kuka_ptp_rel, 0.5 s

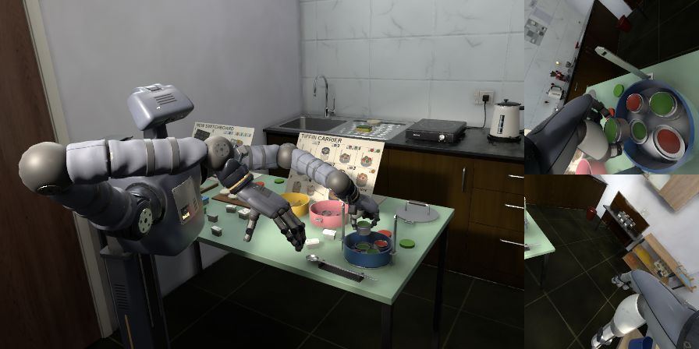R joints -6 130 26 121 105 -56 50, 463 -270 324, 0 0 -100, 100 0 0, 96, tips 15 -12 123, 21 106 124, 4 106 125, -13 107 122, -28 104 102. L joints 82 39 -87 90 43 -94 66, 621 281 94, -14 31 -94, -92 -39 0, 26, tips 15 -18 124, 15 -74 125, 6 -44 63, -10 -42 56, -22 -42 51. Torso joints 628. Base. Camera 696 -1060 764, -28 90 -33, 96 28 -7

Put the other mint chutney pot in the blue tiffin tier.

L: PTP_REL {A1 -3.65, A2 -0.74, A3 -0.94, A4 -1.25, A5 -2.76, A6 2.67, A7 1.99}
L: GRIP(11.0)
